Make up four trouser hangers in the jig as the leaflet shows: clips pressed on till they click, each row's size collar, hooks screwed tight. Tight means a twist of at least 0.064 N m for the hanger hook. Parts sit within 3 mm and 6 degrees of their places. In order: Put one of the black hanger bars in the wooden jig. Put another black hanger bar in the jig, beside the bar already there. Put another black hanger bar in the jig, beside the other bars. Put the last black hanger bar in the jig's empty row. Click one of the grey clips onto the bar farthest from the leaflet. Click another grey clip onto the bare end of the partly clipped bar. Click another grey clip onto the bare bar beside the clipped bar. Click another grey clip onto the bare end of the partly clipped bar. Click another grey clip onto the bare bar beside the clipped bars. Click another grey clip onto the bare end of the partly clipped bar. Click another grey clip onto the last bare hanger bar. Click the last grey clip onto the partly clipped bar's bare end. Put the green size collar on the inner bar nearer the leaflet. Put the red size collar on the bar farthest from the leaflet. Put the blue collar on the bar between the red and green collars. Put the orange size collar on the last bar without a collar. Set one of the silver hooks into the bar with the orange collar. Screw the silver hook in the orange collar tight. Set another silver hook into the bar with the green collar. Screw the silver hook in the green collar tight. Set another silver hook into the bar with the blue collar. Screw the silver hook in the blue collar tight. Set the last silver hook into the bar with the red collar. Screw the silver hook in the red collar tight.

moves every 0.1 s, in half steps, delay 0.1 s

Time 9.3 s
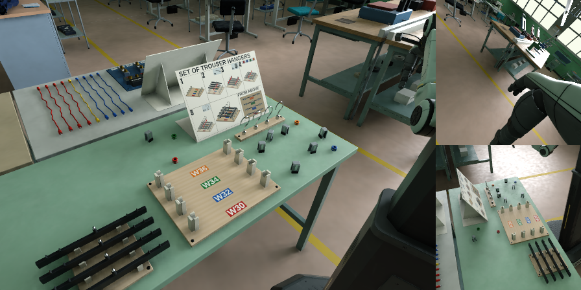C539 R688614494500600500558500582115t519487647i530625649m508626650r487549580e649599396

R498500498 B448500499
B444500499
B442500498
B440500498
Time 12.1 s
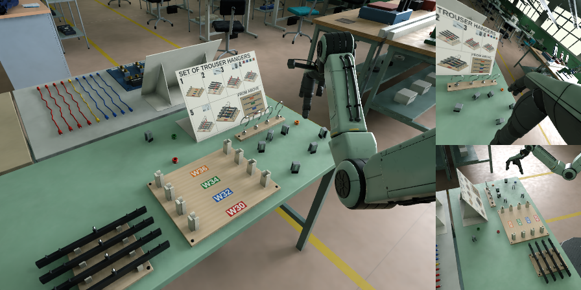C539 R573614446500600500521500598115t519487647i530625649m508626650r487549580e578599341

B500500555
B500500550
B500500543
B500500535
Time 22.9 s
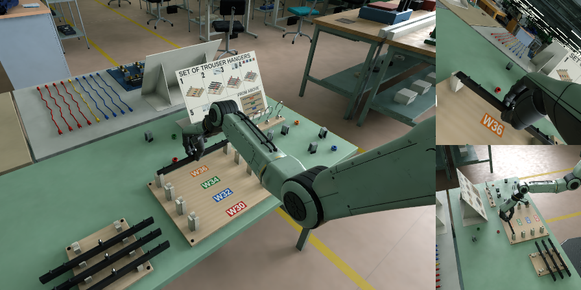C539 R484659428499600500437500577004t520544648i530567650m508566649r486552567e549600333

Rt502517494i499493497m499490495
Rt500506498i500497499m500496498
R498498498t500499500i500501500m500501500
R500498498
Rt500499500m500501500
R500496500i500501500
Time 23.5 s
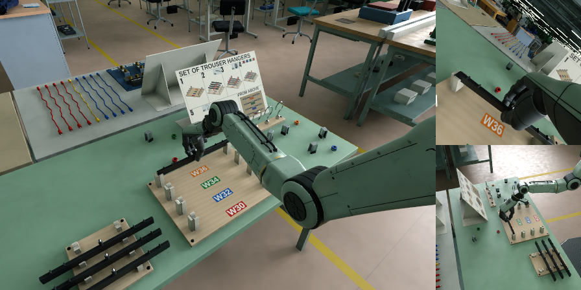C539 R484659428499600500437500577008t520542648i530569650m508568650r486552567e549600333

R500492500t500497500i500503500m500502500
R500470500t500493500i500508500m500509500r500499503
R500450498t500491500i500509500m500510500r500499506
R494440492t500494500i500506500r500499506
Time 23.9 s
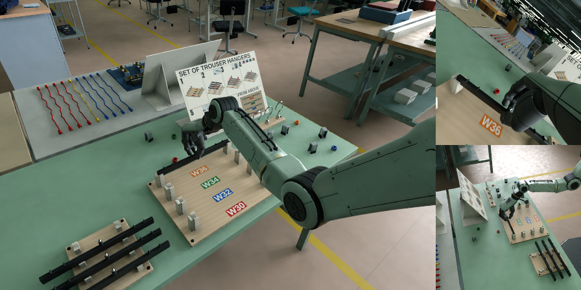C539 R484654428499600500437500577018t519537648i530574650m508574650r486551569e549600333

R487444480t500498500m500503500r500499507
R468462453r501499506
R447482424498502498500r501498505
R435496404
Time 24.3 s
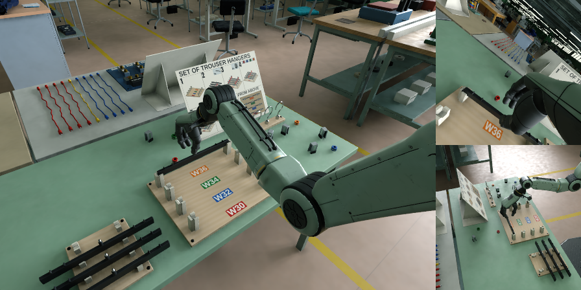C539 R477644418500600500437500578026t519533648i530578650m508579650r487549578e548602327

R430504395
R430508393r500500501
R430510395500502500500
R430514395
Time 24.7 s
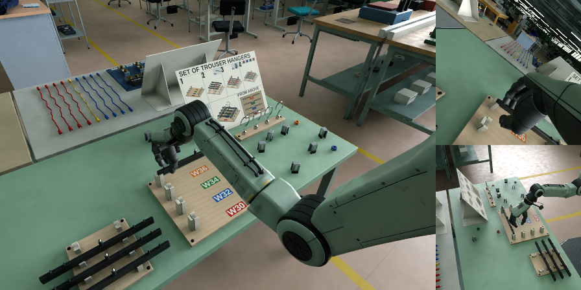C539 R462645394500600500438500579026t519533648i530578650m508579650r487548580e545606316

R430514395
R430514395498500502500
R430512395
R430512395
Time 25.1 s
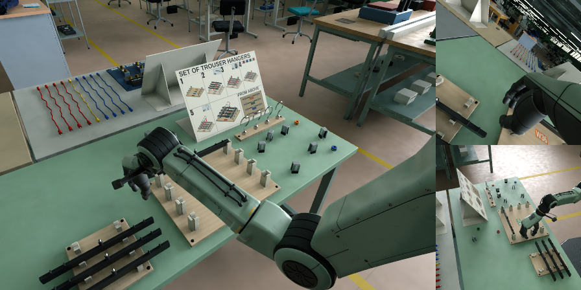C539 R448648374500600500439500579026t519533648i530578650m508579650r487548580e543606309

R430512395500502500500
R433510402
R439508410
R456506432
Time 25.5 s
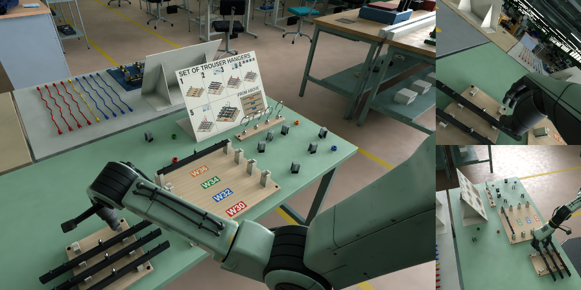C539 R431651349500600500440500580026t519533648i530578650m508579650r487548580e534605301

R473502459
R489502482
R498500496
hold
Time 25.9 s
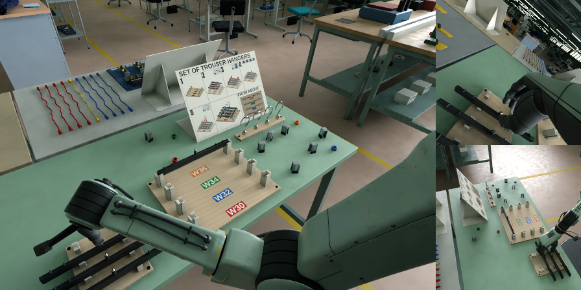C539 R427651343500600500440500580026t519533648i530578650m508579650r487548580e532604299

hold
R500500500
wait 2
R498524506t500502500i500497500m500497500
R498550510t500504500i500495500m500495500
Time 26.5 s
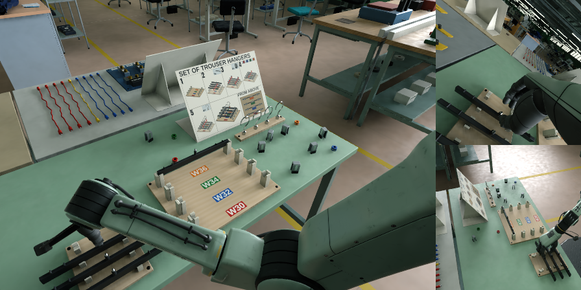C539 R427652344499600500439500580026t519534648i530578650m508579650r487548580e532604300

R498564508
R498564504t500503501i500495500m500495500
R500548502t500503501i500495500m500495500
R502528500t500503500i500495500m500495500
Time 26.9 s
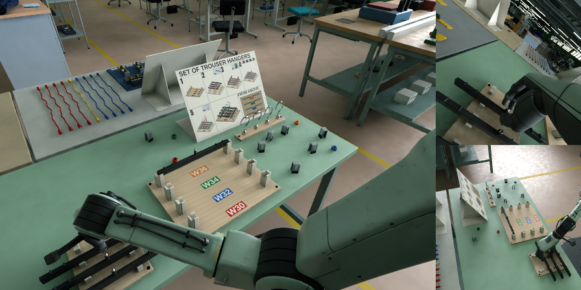C539 R427664345500600500439500579017t520537648i530573650m508574650r487548580e531604300

R502512500t500505500i500495500m500495500
Rt500506500i500495500m500495500
Ri500499500m500495500
Rt500504499i500497499m500498499
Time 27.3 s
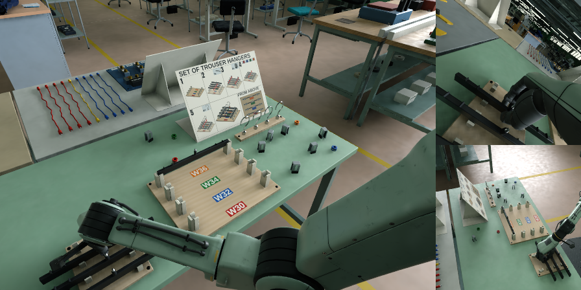C539 R427668345500600500439500580008t520541649i531568650m508568650r487548580e531604300

Rt501514495i499493497m499494496r500500497
Rt502522491i498488495m499490494r500500496
Rt503525490i497487495m499488494
Ri497486495m499487494r500500496
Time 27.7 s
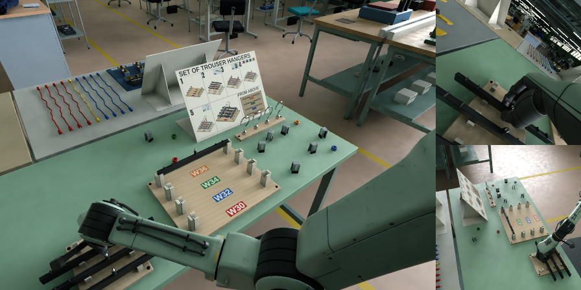C539 R427668345500600500439500580005t520543648i531567650m508567650r487549577e531604300

hold
Rr500500497
Rr500501497
hold
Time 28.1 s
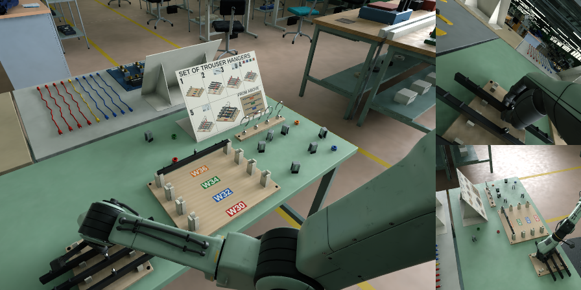C539 R427668345500600500439500580004t520543648i531567650m509567650r487549573e531604300

R500496498r500501497
R500478500
R504456502r500501497
R519442517
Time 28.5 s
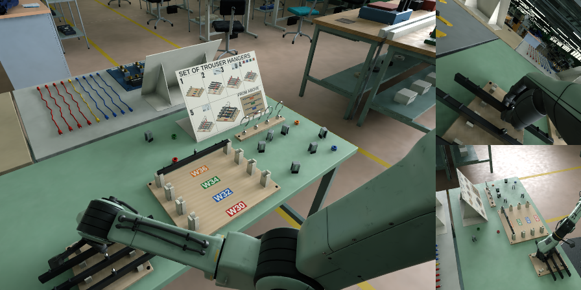C539 R427664345500600500439500580004t520543648i531566650m509567650r487550570e532604300

R537442537
R556450558r499501499
R571458575
R579468583
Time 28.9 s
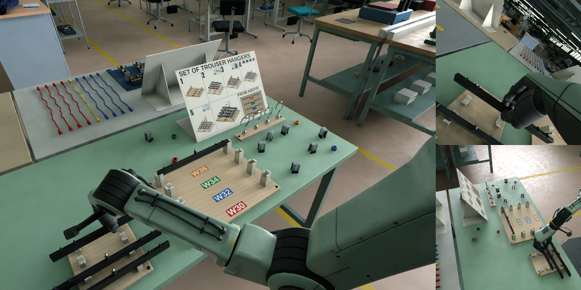C539 R436653355499600500439499580004t520543648i531566650m509567650r486551568e537606302

R581474583
R581480583
R581484583
R583486585
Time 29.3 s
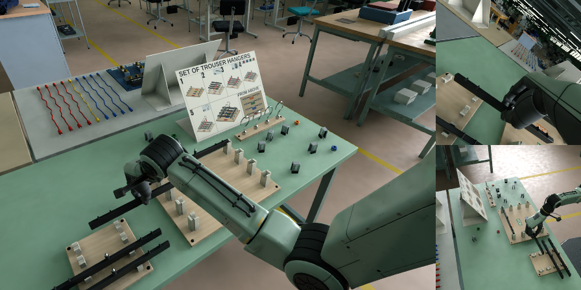C539 R455647373499600500439500579004t520543648i531566650m509567650r486551568e546608305

R583488585
R583494583
R583496583500500498500
R581500585
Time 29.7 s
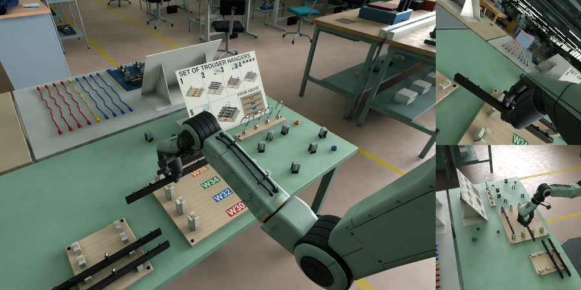C539 R473645392499600500439500579004t520543648i531566650m509567650r486551568e552609310

R581504585
R575510577
R566516566
R543522542
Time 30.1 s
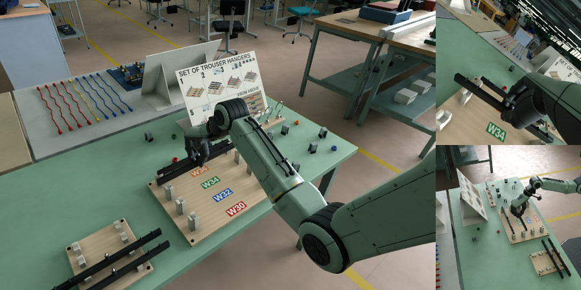C539 R491647410500600499439501579004t520543648i531566650m509567650r486551568e556608317

R519524519
R506514506
hold
R500500500
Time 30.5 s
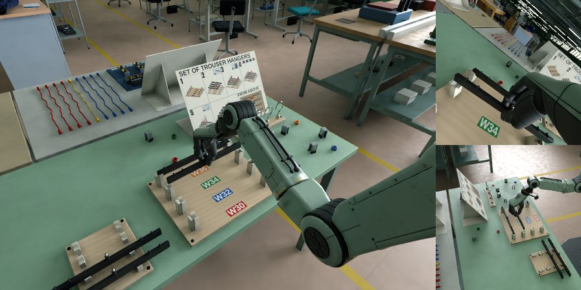C539 R495651414500600499439500579004t520543648i531566650m509567650r486551568e558608319

hold
hold
hold
R500514498
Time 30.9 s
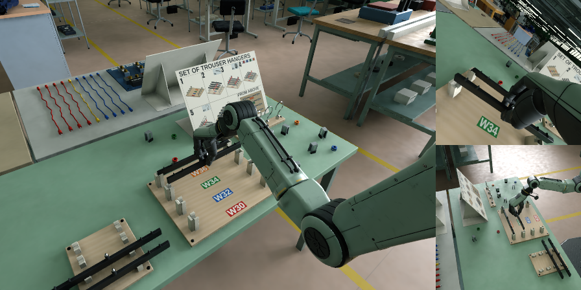C539 R495651414500600500439500579004t520543648i531566650m509567650r486551568e558608319

R500526500500502500500
R500526500
R500520500
R502520500
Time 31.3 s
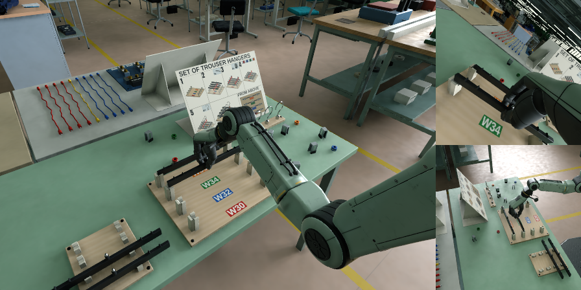C539 R495656414500600499440501580004t520543648i531566650m509567650r486551568e558608318

R502518500
R500512498
hold
hold
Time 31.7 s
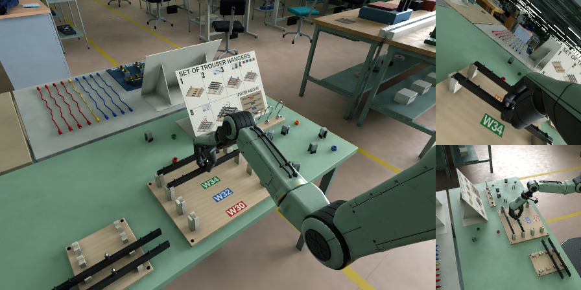C539 R495659414500600500440500580004t520543648i531567650m509567650r486551568e558608318

Rt502519493i498490496m499491496
R502498498t501506498i499496499m500497499
Rt500499500i500501500m500501500
hold
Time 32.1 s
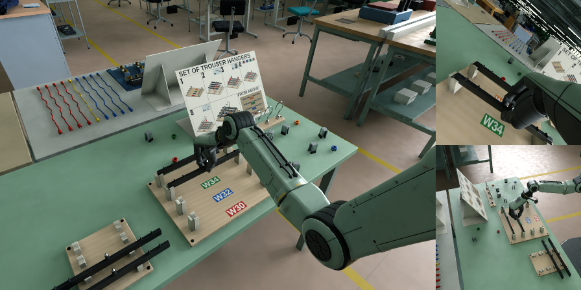C539 R495659414500600500440500580006t520543649i531567650m509567650r486551568e558608318

R500498498t500499500i500501500
R500492500m500500499
R500470500t500497500i500502500m500502500
R500450498t500493500i500510500m500508499r500499503
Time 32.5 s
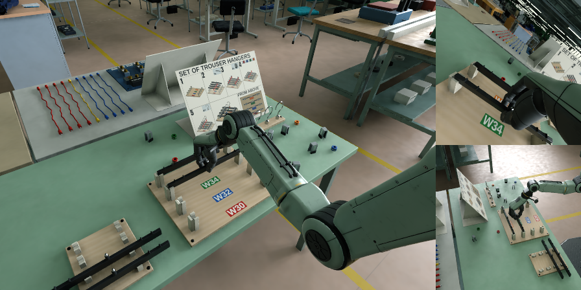C539 R495657414500600500440500580009t520541649i531569651m509569650r486551568e558608318

R494440494t500490500i500511499m499510500r501498507
R487442482500500500500t500494500i500508499r501497508
R466460455t500498500i500502500r501498508
R445482428r500499505
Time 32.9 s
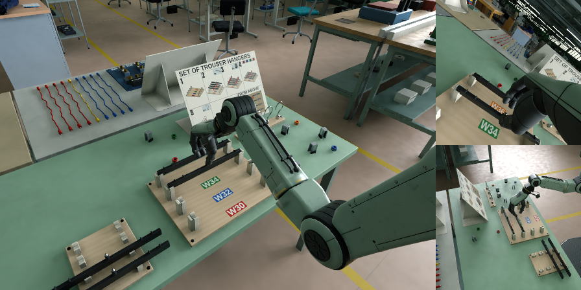C539 R491644409500600500440500580028t520533649i531579650m508579650r487548576e557608316

R431498409r500500503
R425504401r500500502
R426508399
R425510401
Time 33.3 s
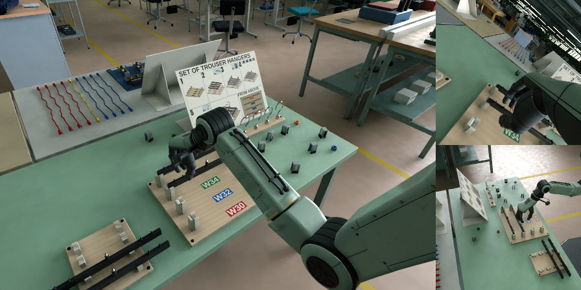C539 R477644391500600500440500580027t520533649i531579650m508579650r487548579e556610309

R427514401
R426514399
R426514399
R425514401
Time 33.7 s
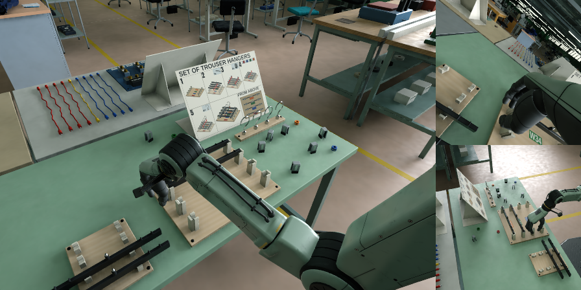C539 R461647368500600500440500580027t520533649i531579650m508579650r487548580e553611302

R425512401
R425512401
R429510405
R437508414
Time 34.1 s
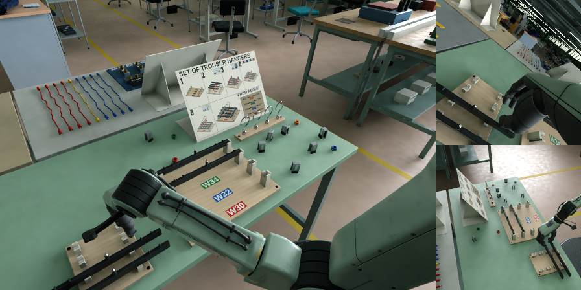C539 R442650344500600500440500580027t520533649i531579650m508579650r487548580e545609297

R452506436
R469502461
R487500482
hold
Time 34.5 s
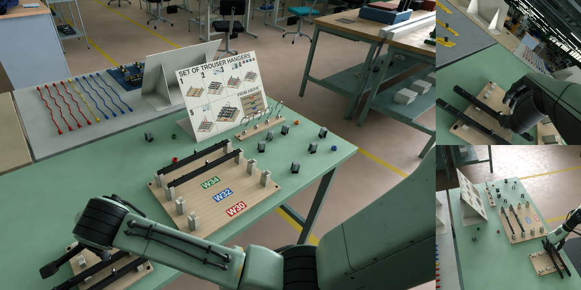C539 R435651334500600500440500580027t520533649i531579650m508579650r487548580e540608295

hold
hold
hold
R498524506t500504500i500495500m500497500
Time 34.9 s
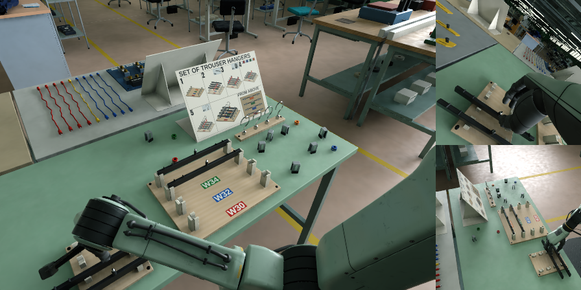C539 R435651334500600500440500580027t520533649i531579650m508579650r487548580e540607295

R498550512500498500500t500505500i500493500m500495500
R498564510t500505500
R500564504t500504500i500493499m500495500
R500548502t500504500i500493500m500495500
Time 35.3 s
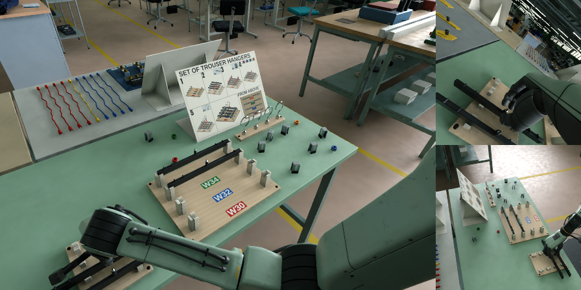C539 R434662336500600500439500579016t520538649i531572650m508575650r487548580e540607295

R502530500t500504500i500494500m500495500
R502514500t500504500i500494500m500495500
Rt499500500i499499499m500495500
Rm500495500
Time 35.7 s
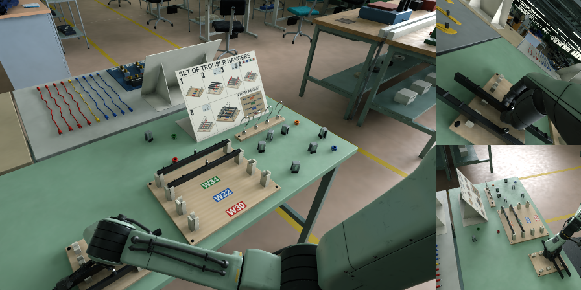C539 R434668336500600500439500579008t520541649i532567651m508569650r487548580e540608295

Rt500502500i499497499m500499500
Rt501512497i499491498m500496498r500500499
Rt502521493i498487496m499492495r500500496
Rt503527489i497484494m499488493
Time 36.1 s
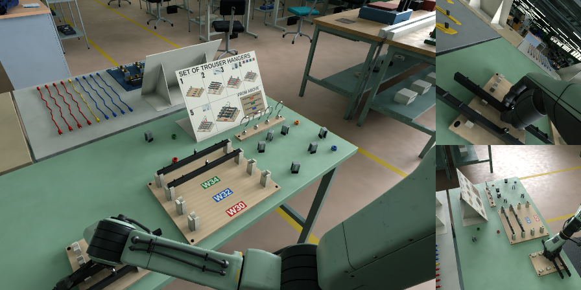C539 R434668336500600500439500580006t520542649i531567651m508567650r487548579e540608295

Rt503526490m499489494r500500496
Rr500500497
Rr500500497
Rr500500497
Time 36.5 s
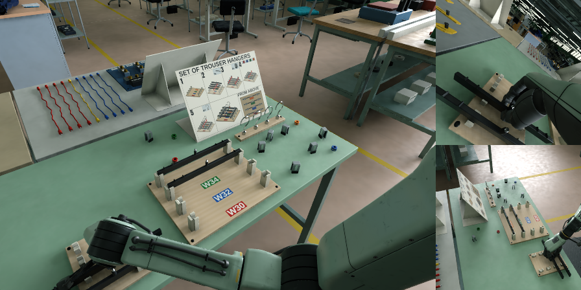C539 R434668336500600500439500580004t520543649i532566651m508566649r487548574e540608295

Rr500501497
R500496498
R500476498r500501497
R504456502
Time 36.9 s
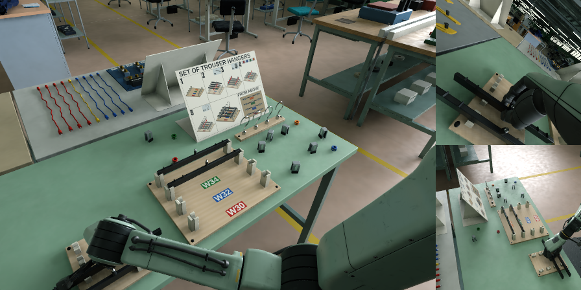C539 R434667336500600500440500580004t520543649i532566651m508567649r487549571e540608295

R519444517
R537442535r499501498
R558450554
R576458571
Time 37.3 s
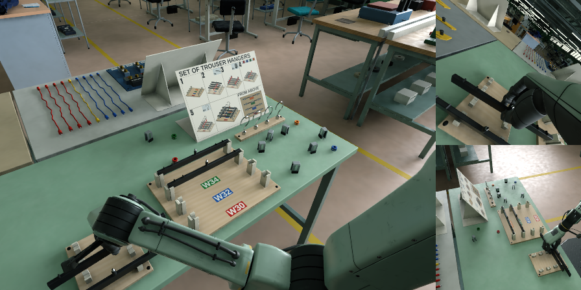C539 R440655341499600500439500579004t520543649i532565651m508567650r486550568e543609296

R583468577r500502500
R585474577
R585480579
R585482579
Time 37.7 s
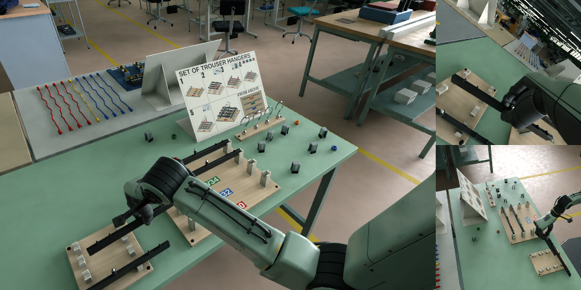C539 R459648358499600500439500579004t520543649i532565651m508567650r486552568e554611298

R587486579
R587490579
R587494579
R585494579
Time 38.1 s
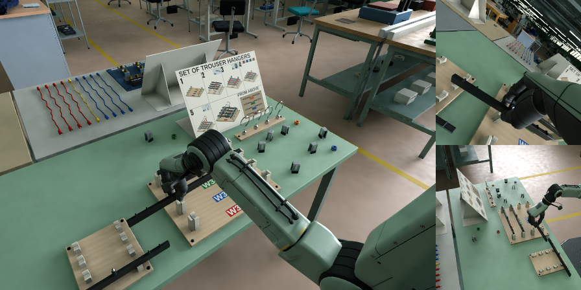C539 R478646375499600499439500579004t520543649i532565651m508567650r486552568e561612299

R585498579
R585504579
R579512573
R568518562
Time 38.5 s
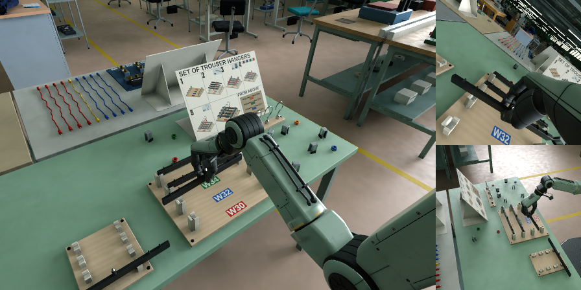C539 R497646393499600499439500579004t520543649i532565651m508567650r486552568e564612302

R545522540
R521524519
R506516506
hold
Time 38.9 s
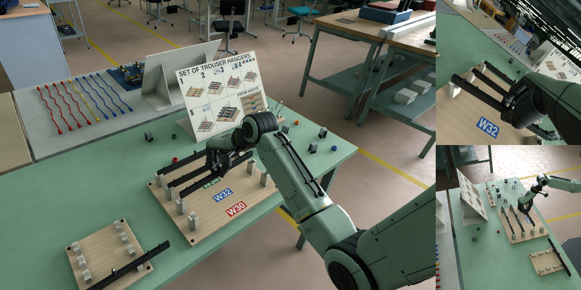C539 R506651401500600499439500579004t520543649i532565651m508567650r486552568e566612305

R500500498
hold
hold
hold
R500508500500506500500
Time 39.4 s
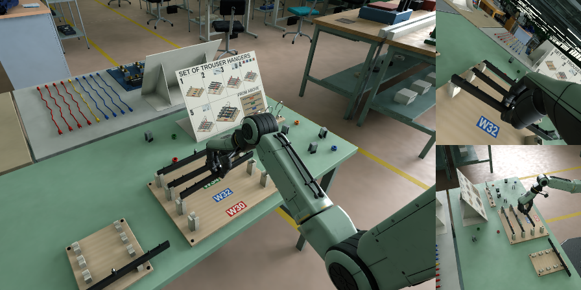C539 R506651401500600500439500579004t520543649i532565651m508567650r486552568e566612305

R500518500500510500500
R500520500500508500500
R500516500
R500516500t505525490
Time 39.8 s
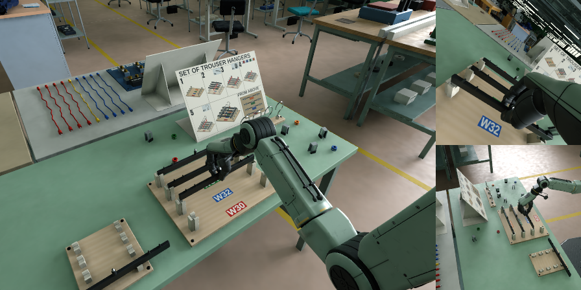C539 R506654401500600500443500582004t520543649i532565651m508567650r486552568e566612304

R500516498
R500514500
R500514500
hold
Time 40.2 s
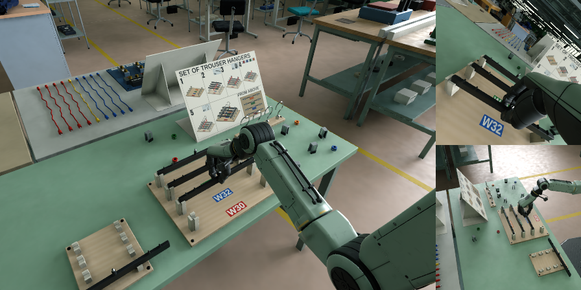C539 R506658401500600500444500583004t520543648i532565651m508567649r486552568e566612303

R502504498
hold
hold
Rt503519493i496488495m499491496
R500498500t501506498i499496499m500497499
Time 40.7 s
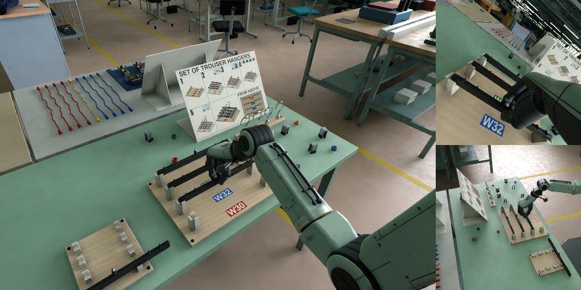C539 R506659401500600500444500583005t520542648i532566651m508567650r486552568e567612303

Rt500499500i500501500m500501500
R502498498
R502496498i500501500m500501500
R500492500t500499500i500501500
R500472500t500497499i500502499m500502499
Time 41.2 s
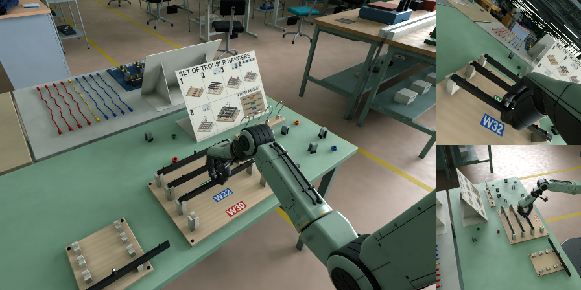C539 R506658400500600500444500583009t520541649i532568651m508569650r486552568e567612303

R500450498t500493500i500508499m500507499r500498503
R494440494t500490500i499513500m500510500r500497507
R487444486t500494501i499509500r500497508
R463460459t500498500m500504500r500498508
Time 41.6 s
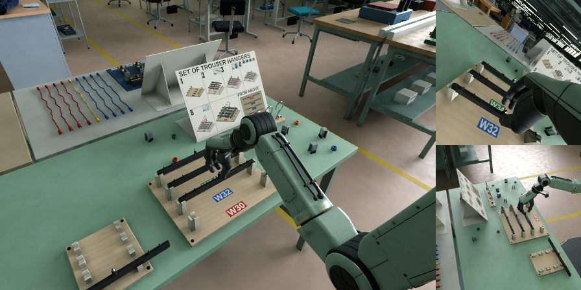C539 R505648399500600500444500583025t519533649i532577650m508577650r486549572e566612304

R442480432500498500500t500501500
R429496413r500500503
R423504405498498500500t500501500
R419508403498496500500r500500501
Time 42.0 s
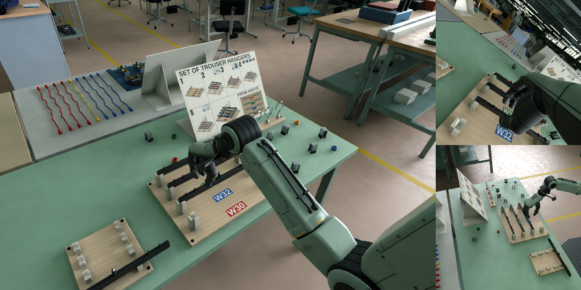C539 R492644384500600501443500582027t519533649i531579650m508579649r486548579e565613299

R419510407
R421512407
R421514405498498500500
R421514405
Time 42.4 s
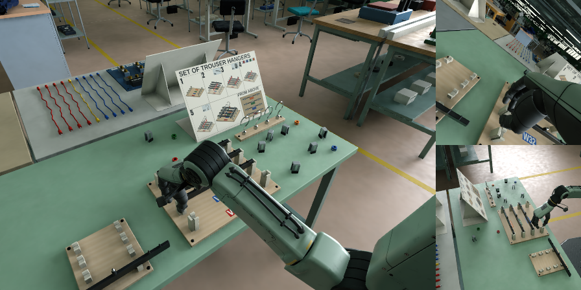C539 R474646363501600501442500581027t519534649i531579650m508579649r486548579e564613295

R421514405498496502500
R419512405
R421512405
R425510409
